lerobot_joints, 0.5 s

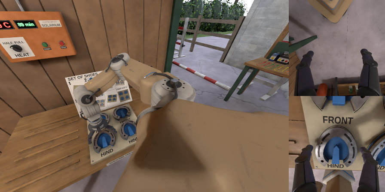R joints 89 48 -113 103 -66 -7 -78, 358 -335 45, 1 0 -100, -74 -67 -1, 126, tips 0 -74 146, 0 73 147. L joints 101 49 -118 124 -70 -6 112, 307 313 97, 0 0 -100, -63 77 0, 126, tips 0 74 147, 0 -73 147. Torso joints 536. Base. Head -75 39. Camera 41 -83 617, 20 -75 -63, -97 -26 0
{"right_j1.pos": 89.2, "right_j2.pos": 47.7, "right_j3.pos": -112.7, "right_j4.pos": 103.5, "right_j5.pos": -66.4, "right_j6.pos": -7.0, "right_j7.pos": -77.7, "right_grip.pos": 100, "right_thumb_x.pos": 0.0, "right_thumb_y.pos": -74.0, "right_thumb_z.pos": 146.3, "right_index_x.pos": 0.0, "right_index_y.pos": 72.9, "right_index_z.pos": 146.7, "left_j1.pos": 101.2, "left_j2.pos": 49.4, "left_j3.pos": -117.5, "left_j4.pos": 124.2, "left_j5.pos": -69.9, "left_j6.pos": -5.6, "left_j7.pos": 111.5, "left_grip.pos": 100, "left_thumb_x.pos": 0.0, "left_thumb_y.pos": 74.1, "left_thumb_z.pos": 146.5, "left_index_x.pos": 0.0, "left_index_y.pos": -73.0, "left_index_z.pos": 146.8, "t1.pos": 535.9, "forward.pos": 0.0, "left.pos": 0.0, "turn_left.pos": 0.0, "pan.pos": -75.1, "tilt.pos": 38.8}

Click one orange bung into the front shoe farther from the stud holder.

{"right_j1.pos": 92.5, "right_j2.pos": 48.8, "right_j3.pos": -111.4, "right_j4.pos": 106.3, "right_j5.pos": -69.9, "right_j6.pos": -5.0, "right_j7.pos": -75.8, "right_grip.pos": 100, "right_thumb_x.pos": 0.0, "right_thumb_y.pos": -74.4, "right_thumb_z.pos": 146.5, "right_index_x.pos": 0.0, "right_index_y.pos": 72.8, "right_index_z.pos": 146.8, "left_j1.pos": 101.2, "left_j2.pos": 49.4, "left_j3.pos": -117.5, "left_j4.pos": 124.2, "left_j5.pos": -69.9, "left_j6.pos": -5.6, "left_j7.pos": 111.6, "left_grip.pos": 100, "left_thumb_x.pos": 0.0, "left_thumb_y.pos": 74.0, "left_thumb_z.pos": 146.6, "left_index_x.pos": 0.0, "left_index_y.pos": -72.6, "left_index_z.pos": 146.9, "t1.pos": 535.9, "forward.pos": 0.0, "left.pos": 0.0, "turn_left.pos": 0.0, "pan.pos": -74.9, "tilt.pos": 38.9}
